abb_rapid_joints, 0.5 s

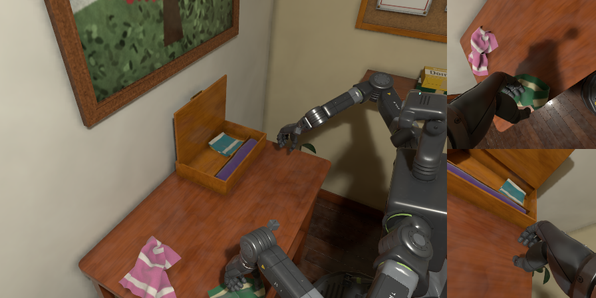R joints 130 53 -123 116 65 -67 83, 531 -253 86, 0 0 -100, 97 -26 0, 33, tips 15 23 124, 21 71 125, 4 71 125, -12 71 121, -28 73 109. L joints 119 83 -103 111 88 -83 22, 407 410 76, -40 6 -92, -91 9 40, 38, tips 15 -21 124, 21 -73 126, 4 -73 125, -12 -74 122, -27 -76 109. Torso joints 182. Camera 237 894 982, 37 -69 -62, -88 -47 0
T_ROB_R: MoveAbsJ [130.0,53.0,-122.5,115.7,65.4,-67.3,83.3], vmax, fine, tool0;
T_ROB_R: g_MoveTo 33.2;
T_ROB_R: Set_thumb [15.0,22.8,124.2];
T_ROB_R: Set_index [21.0,70.9,125.5];
T_ROB_R: Set_middle [3.8,71.2,125.1];
T_ROB_R: Set_ring [-12.1,71.0,121.4];
T_ROB_R: Set_little [-27.6,73.5,109.3];
T_ROB_L: MoveAbsJ [119.1,83.0,-102.9,111.2,88.5,-83.2,21.7], vmax, fine, tool0;
T_ROB_L: g_MoveTo 37.5;
T_ROB_L: Set_thumb [15.2,-20.7,124.2];
T_ROB_L: Set_index [21.2,-73.2,125.6];
T_ROB_L: Set_middle [3.6,-73.4,125.2];
T_ROB_L: Set_ring [-12.0,-74.2,122.0];
T_ROB_L: Set_little [-27.3,-76.0,109.0];
Set_torso [181.5];

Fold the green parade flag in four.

T_ROB_R: MoveAbsJ [129.9,53.0,-122.5,115.7,65.4,-67.2,83.3], vmax, fine, tool0;
T_ROB_R: g_MoveTo 33.1;
T_ROB_R: Set_thumb [15.2,23.1,124.2];
T_ROB_R: Set_index [20.9,70.9,125.5];
T_ROB_R: Set_middle [3.9,71.5,125.1];
T_ROB_R: Set_little [-27.5,73.1,109.3];
T_ROB_L: MoveAbsJ [117.7,92.6,-102.6,123.8,78.1,-75.0,36.7], vmax, fine, tool0;
T_ROB_L: g_MoveTo 37.6;
T_ROB_L: Set_thumb [15.3,-20.6,124.2];
T_ROB_L: Set_index [21.2,-73.5,125.5];
T_ROB_L: Set_middle [3.6,-73.3,125.3];
T_ROB_L: Set_ring [-12.0,-74.1,122.0];
T_ROB_L: Set_little [-27.3,-75.8,109.0];
